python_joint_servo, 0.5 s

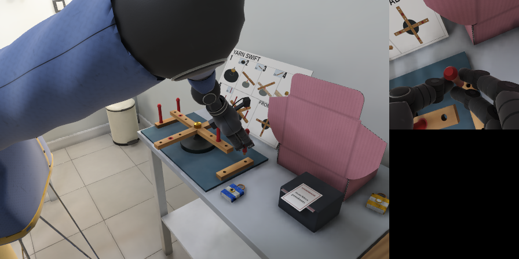R joints 121 31 -121 121 -48 -16 -90, 786 -36 105, 52 24 -82, 0 -96 -27, 0, tips 0 -12 175, 15 15 178, -15 5 175. Torso joints 518. Base. Camera 461 -778 617, 19 84 -50, 97 -25 -4
arm.servo_j([2.103, 0.540, -2.120, 2.107, -0.840, -0.279, -1.570])
arm.gripper.move(0.000)
arm.move_thumb(0.000, -0.012, 0.175)
arm.move_index(0.015, 0.015, 0.178)
arm.move_middle(-0.015, 0.005, 0.175)
torso.move(0.518)
base.move(0.000, 0.000, 0.000)

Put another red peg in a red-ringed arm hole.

arm.servo_j([2.115, 0.384, -2.053, 2.000, -0.862, -0.197, -1.517])
arm.move_thumb(0.000, -0.008, 0.174)
arm.move_index(0.015, 0.007, 0.175)
arm.move_middle(-0.015, 0.004, 0.175)
base.move(0.000, 0.000, -0.001)
